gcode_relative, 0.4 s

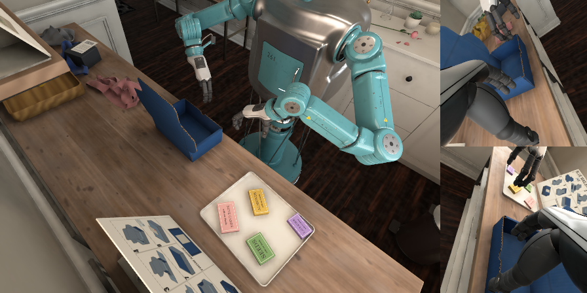R 419 -130 953, 0 0 -100, 38 93 0, 80, tips 15 -1 125, 21 94 126, 4 94 126. L 418 128 953, 0 0 -100, -37 93 0, 80, tips 15 1 125, 21 -94 126, 4 -94 126. Base. Camera 871 460 1575, -41 -44 -80, -76 65 3

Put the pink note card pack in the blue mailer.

T1 G91 G1 X0.0 Y0.0 Z0.0 A0.0 B0.0 C0.0 S80.0
M100 (base) 4.3 117.7 -3.7
